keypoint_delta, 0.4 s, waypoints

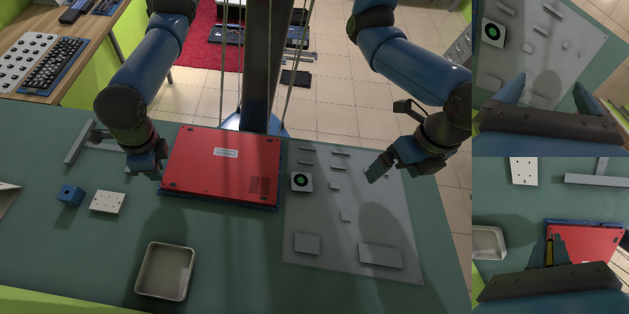R -183 533 278, 0 100 0, -9 0 100, 18. L 366 498 260, 0 100 0, 99 0 14, 94. Base. Camera 633, 1 86 52, 100 -2 0

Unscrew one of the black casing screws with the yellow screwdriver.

R500502501512501526486501473 L500500500 B500500500
